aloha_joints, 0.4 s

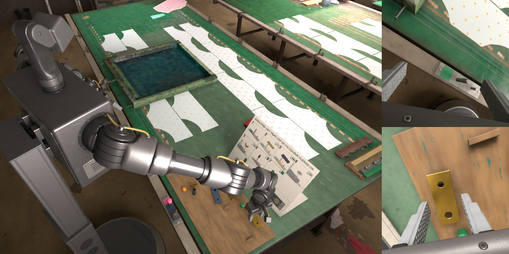R joints 58 44 -106 42 -47 11 28, 488 -560 803, 0 0 -100, -92 39 0, 47. L joints 54 77 -101 114 -13 -25 -73, 428 426 939, 50 -18 -85, 0 -98 20, 110. Torso joints 915. Base. Camera -140 -758 1960, 51 50 -70, 69 -72 -1
[0.938, 1.337, -1.761, 1.981, -0.229, -0.441, -1.281, 1.00, 1.014, 0.769, -1.849, 0.728, -0.818, 0.187, 0.492, 0.43, 0.915, 0.000, 0.000, 0.000]

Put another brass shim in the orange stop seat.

[0.938, 1.336, -1.761, 1.981, -0.229, -0.440, -1.281, 1.00, 0.981, 0.712, -1.864, 0.618, -0.792, 0.239, 0.474, 0.06, 0.915, 0.000, 0.000, 0.000]
